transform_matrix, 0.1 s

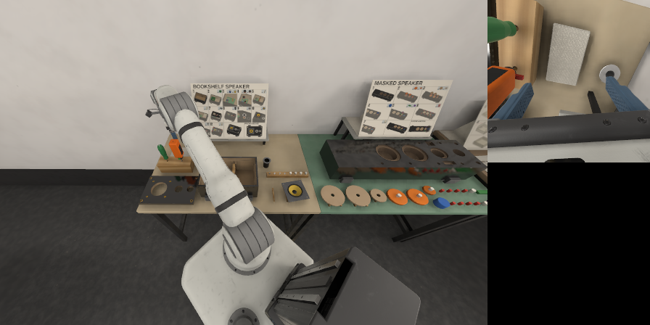R 768 -131 180, 1 0 -100, 89 -46 1, 106. Base. Head -45 51. Camera -22 97 806, 45 -44 -78, -70 -71 0
matrix: 0.461 0.887 0.008 0.768 0.887 -0.461 -0.001 -0.131 0.003 0.007 -1.000 0.180; gripper: 0.106
base: 0.000 0.000 0.000
head: -0.780 0.892

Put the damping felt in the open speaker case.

matrix: 0.605 0.796 0.007 0.769 0.796 -0.605 -0.002 -0.133 0.003 0.007 -1.000 0.122
